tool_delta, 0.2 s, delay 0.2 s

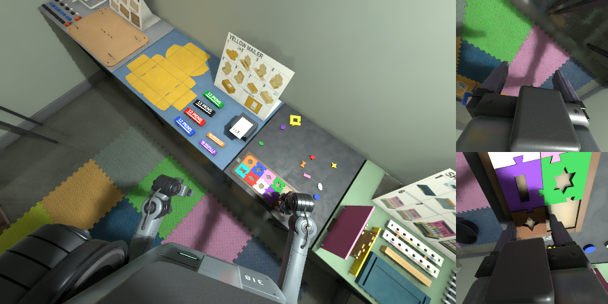R 273 808 -1, 0 100 0, 66 0 75, 69. L -228 776 58, 0 100 0, 96 0 -29, 94. Base. Camera 834, 0 95 31, 100 0 0

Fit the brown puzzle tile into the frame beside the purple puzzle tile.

R500500503500500500515 L500500500 B500500500
